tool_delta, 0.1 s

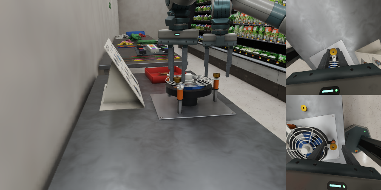R 306 239 967, 0 100 0, 98 0 -20, 74. L 115 207 798, 0 100 0, -96 0 28, 29. Camera 1189, -1 32 95, 100 3 0

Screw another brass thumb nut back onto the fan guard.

R500501501500500425500 L500500500500500500490
